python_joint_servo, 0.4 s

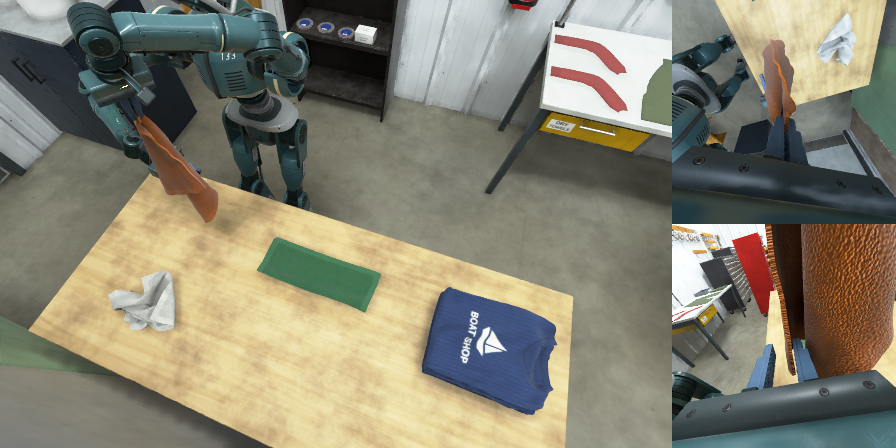R joints 60 48 -79 110 -47 30 -70, 406 10 1077, 1 97 -26, 100 -1 -1, 25. L joints 140 13 -115 52 -29 102 100, 477 65 1420, -4 -30 -95, 86 -50 12, 3. Torso joints 494. Base. Camera 835 686 1936, -43 -19 -88, -35 93 -3
right.servo_j([1.043, 0.831, -1.377, 1.926, -0.823, 0.516, -1.221])
right.gripper.move(0.025)
left.servo_j([2.437, 0.221, -2.016, 0.902, -0.509, 1.777, 1.742])
left.gripper.move(0.003)
torso.move(0.494)
base.move(0.000, 0.000, 0.000)

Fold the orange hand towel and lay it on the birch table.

right.servo_j([1.042, 0.830, -1.376, 1.924, -0.826, 0.516, -1.226])
right.gripper.move(0.012)
left.servo_j([2.437, 0.221, -2.015, 0.901, -0.509, 1.778, 1.740])
left.gripper.move(0.000)
